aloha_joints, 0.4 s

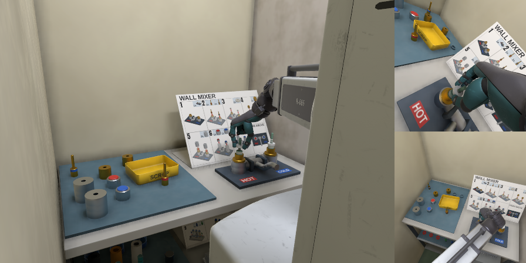R joints 25 86 73 32 -65 -62, 639 -166 118, 0 0 -100, 88 48 0, 20, tips 15 29 122, 23 64 123, 6 65 123, -8 29 72, -17 31 63. Torso joints 699. Base. Camera -147 353 433, 88 -39 -28, -40 -92 2
[0.437, 1.496, 0.073, 0.566, -1.143, -1.085, 0.22, 0.015, 0.029, 0.122, 0.023, 0.064, 0.123, 0.006, 0.065, 0.123, -0.008, 0.029, 0.072, -0.017, 0.031, 0.063, 0.699, 0.000, 0.000, 0.000]

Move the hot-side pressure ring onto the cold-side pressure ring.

[0.451, 1.585, 0.075, 0.551, -1.226, -1.046, 0.06, 0.015, 0.034, 0.121, 0.023, 0.062, 0.122, 0.006, 0.062, 0.123, -0.008, 0.029, 0.069, -0.017, 0.031, 0.063, 0.699, 0.000, 0.000, 0.000]
